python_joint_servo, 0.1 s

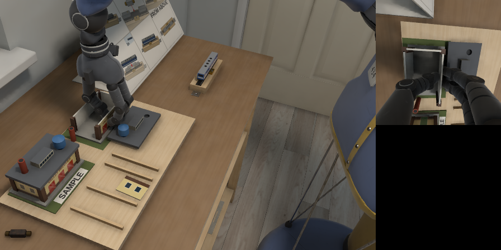R joints 116 20 -116 98 -71 26 5, 762 -31 52, -8 2 -100, -94 32 8, 0, tips 0 -7 176, 15 14 178, -15 15 178. Torso joints 499. Camera 562 670 667, 0 -74 -67, -100 -6 6
arm.servo_j([2.022, 0.344, -2.020, 1.705, -1.233, 0.456, 0.082])
arm.gripper.move(0.000)
arm.move_thumb(0.000, -0.007, 0.176)
arm.move_index(0.015, 0.014, 0.178)
arm.move_middle(-0.015, 0.015, 0.178)
torso.move(0.499)

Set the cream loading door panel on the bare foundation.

arm.servo_j([2.024, 0.345, -2.019, 1.706, -1.234, 0.457, 0.082])
arm.gripper.move(0.003)
arm.move_thumb(0.000, -0.010, 0.176)
arm.move_index(0.015, 0.017, 0.178)
arm.move_middle(-0.015, 0.018, 0.178)
